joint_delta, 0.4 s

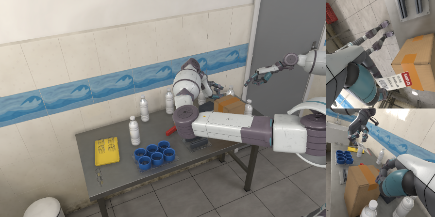R joints 77 69 -67 110 105 -42 -12, 646 -227 1120, 0 36 -93, 70 67 25, 0, tips 44 96 117, 40 136 150, 8 50 80. L joints 89 37 -72 80 125 -97 156, 687 45 1164, -14 -93 -34, 63 -35 70, 8, tips 22 -38 153, 23 -79 154, 9 -54 93. Torso joints 546. Base. Camera -314 980 1942, 74 -39 -55, -50 -86 -5

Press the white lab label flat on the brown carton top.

R499482495489486504507500t500500500i500500500m500499500 L471403493389548503545499t500500500i499500500m500500500 B500500500
